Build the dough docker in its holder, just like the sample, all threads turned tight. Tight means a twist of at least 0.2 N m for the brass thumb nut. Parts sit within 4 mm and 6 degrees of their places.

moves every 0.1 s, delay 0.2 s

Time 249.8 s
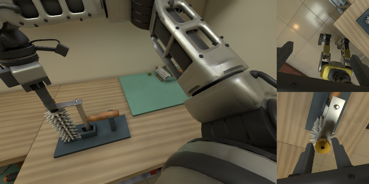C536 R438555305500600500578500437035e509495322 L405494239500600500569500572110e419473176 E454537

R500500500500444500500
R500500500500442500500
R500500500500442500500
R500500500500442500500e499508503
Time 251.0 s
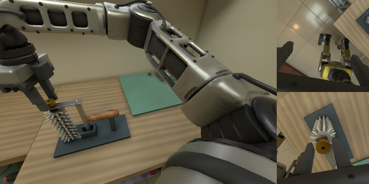C536 R438554305500600500481500598035e506507327 L405494239500600500569500572110e419473176 E454537

R500500500499442500500
R500500500500442500500
R500500500500442500500
R500500500500442500500
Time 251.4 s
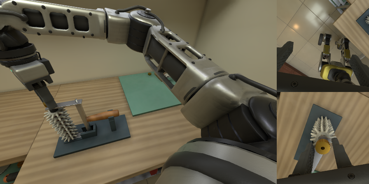C536 R438555305500600500413500550035e506511328 L405494239500600500569500572110e419473176 E454537

R500500500500442500500e500504501
R500500500500441500500
R500500500500441500500
R500500500500442500500
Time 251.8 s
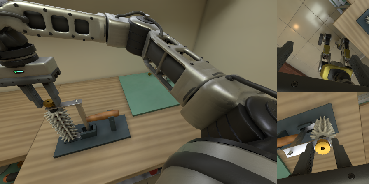C536 R439554305500600500405500468035e505513328 L405494239500600500569500572110e419473176 E454537

R500500500500447500500
R499500500500454500500
R500501500500468500500
R500500500500485500500
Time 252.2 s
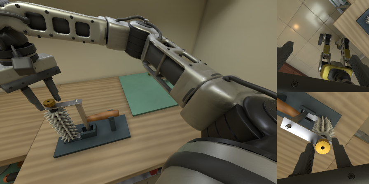C536 R438554305500600500458500409035e505516329 L405494239500600500569500572110e419473176 E454537

hold
hold
hold
R500500500500500500487
hold
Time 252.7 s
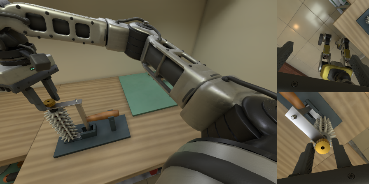C536 R438554305500600500477500403035e504517329 L405494239500600500569500572110e419473176 E454537

hold
hold
R500500499500509500495
R500500499500523500500
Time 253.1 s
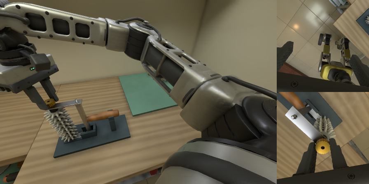C536 R438554305500600500478500403026e504517329 L405494239500600500569500572110e419473176 E454537

R500500500500538500500e502492499
R500500500500550500500
R500500500500556500500
R500500500500558500500
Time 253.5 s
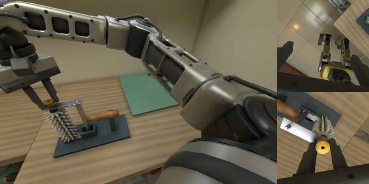C536 R438554305500600500441500419026e505515329 L405494239500600500569500572110e419473176 E454537

R500500500500559500500
R499500500500559500500
R499500500500559500500
R499500499500558500500
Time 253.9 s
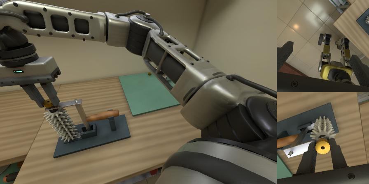C536 R439554305500600500400500491026e505513328 L405494239500600500569500572110e419473176 E454537

R500500499500558500500
R500500499500559500500e503490498
R500500500500559500500
R499500500500558500500
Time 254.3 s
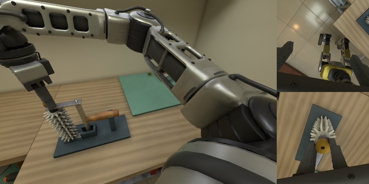C536 R439554305500600500428500569026e506511328 L405494239500600500569500572110e419473176 E454537

R499500500500558500500
R499500499500559500500
R499500500500559500500
R499500500500558500500e503490497
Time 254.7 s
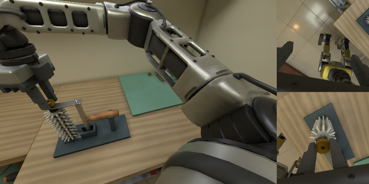C536 R438555305501600500505500600026e506507327 L405494239500600500569500572110e419473176 E454537

R500500500500558500500
R500500499500559500500
R499500500500559500500
R499500500500559500500
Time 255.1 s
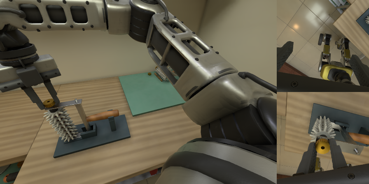C536 R439555305500600500579500561026e507503326 L405494239500600500569500572110e419473176 E454537

R499500500500559500500e502488494
R499500500500558500500
R499500500500554500500
R500500500500546500500
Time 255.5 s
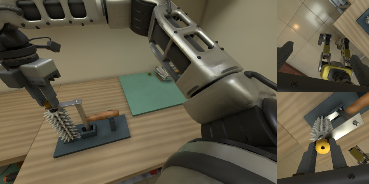C536 R438555305500600500598500480026e508499324 L405494239500600500569500572110e419473176 E454537

R500500500500532500500
R500500500500515500500
hold
hold
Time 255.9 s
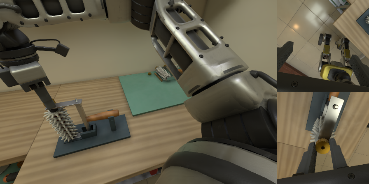C536 R438555305500600500571500430026e509495322 L405494239500600500569500572110e419473176 E454537

R500500500500500500510
R500500500500500500509
hold
hold
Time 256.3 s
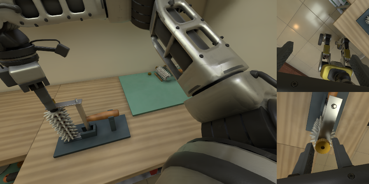C536 R438554305499600500571500429036e509495322 L405494239500600500569500572110e419473176 E454537

R500500500500498500500
R500500500500485500500
R500500500500469500500
R500500500500455500500
R500501500500446500500
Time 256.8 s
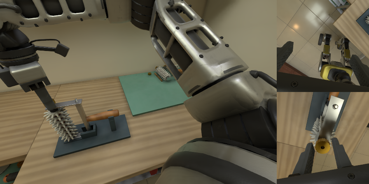C536 R438555305499600500576500435035e509496322 L405494239500600500569500572110e419473176 E454537

R500501500500442500500
R500500500500442500500e498508504
R500499500500442500500
R500500500500441500500
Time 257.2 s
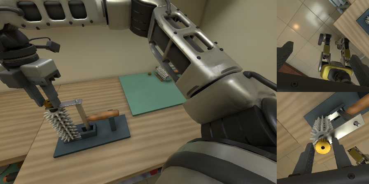C536 R438555305500600500600500504035e508500325 L405494239500600500569500572110e419473176 E454537

R500501500500441500500
R500500500500441500500
R500500500500442500500
R500500500500442500500
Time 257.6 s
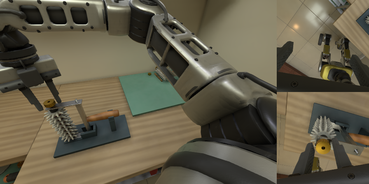C536 R439555305500600500562500578035e507505326 L405494239500600500569500572110e419473176 E454537

R500500500500441500500e499507502
R500500500500441500500
R500500500500442500500
R500500500500442500500
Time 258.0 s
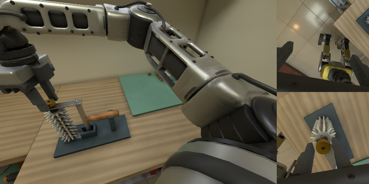C536 R439555305501600500482500598035e506508327 L405494239500600500569500572110e419473176 E454537

R500500500500441500500e499505501
R500501500499441500500
R500500500500441500500
R500500500500442500500
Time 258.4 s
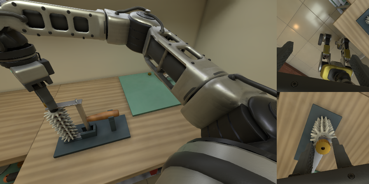C536 R438555305500600501414500550035e506511328 L405494239500600500569500572110e419473176 E454537

R500500500500442500500
R499500500500441500500
R500500500500441500500e498503500
R500500500500443500500
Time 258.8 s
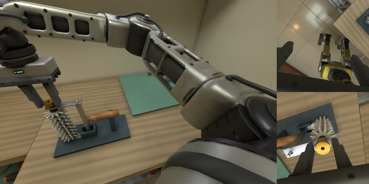C536 R438555305500600500405500468035e505514329 L405494239500600500569500572110e419473176 E454537

R500500500500450500500
R500500500500460500500
R500500500500477500500
hold
